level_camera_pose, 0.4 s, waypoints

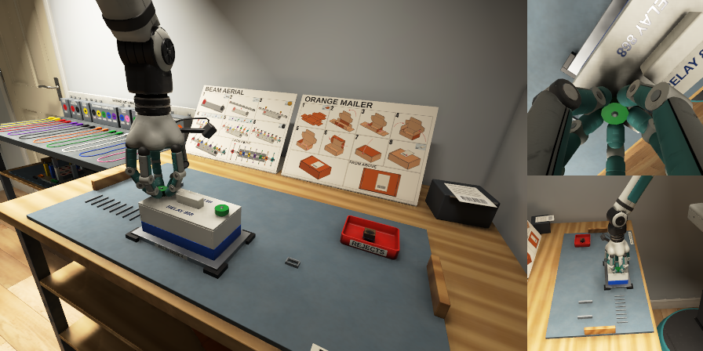R -195 232 471, 0 100 0, -68 0 -74, 23, tips 0 -19 147, 17 -6 147, 12 15 147, -12 17 147, -19 -5 147. Base. Camera 338, 2 38 92, 100 -5 0
R451558368500600500432500426023t500500500i500500500m500500500r500500500l500500500 B500500500

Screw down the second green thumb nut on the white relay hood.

R451558368500600500400500502004t500516493i483506489m488484489r512483490l519505490
